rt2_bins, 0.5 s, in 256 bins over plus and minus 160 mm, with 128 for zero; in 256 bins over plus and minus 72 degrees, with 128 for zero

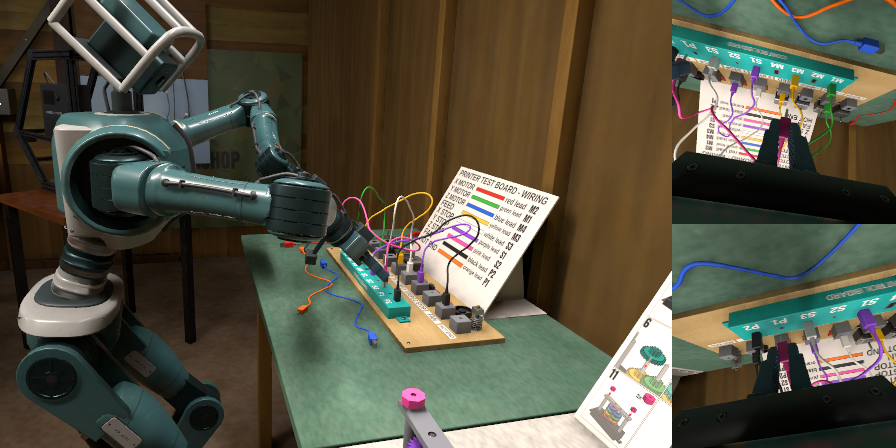R 539 -128 89, 70 -1 -71, 0 100 -1, 13. L 493 61 166, 78 -1 -63, 1 100 0, 13. Base. Camera 169 -1109 467, 25 93 -25, 97 -25 3

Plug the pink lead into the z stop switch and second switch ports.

0 189 122 126 128 128 128 255 128 128 128 128 128 128 255 128 128 128
